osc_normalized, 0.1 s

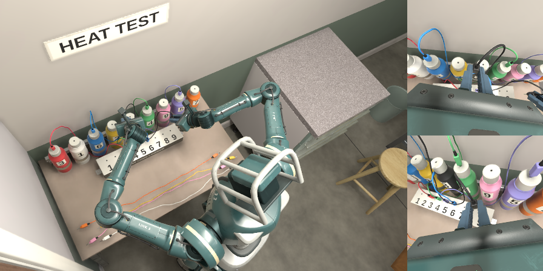R 526 -137 205, 70 18 -69, 25 -97 0, 13. L 627 57 285, 68 -26 -69, -37 -93 -1, 13. Base. Camera 47 435 1545, 21 -41 -89, -71 -69 15

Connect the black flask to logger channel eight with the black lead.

[-0.039, 0.048, -0.149, -0.005, -0.008, -0.009, 1.00, -0.002, -0.055, -0.054, 0.000, 0.000, 0.000, 1.00, 0.000, 0.000, 0.000]
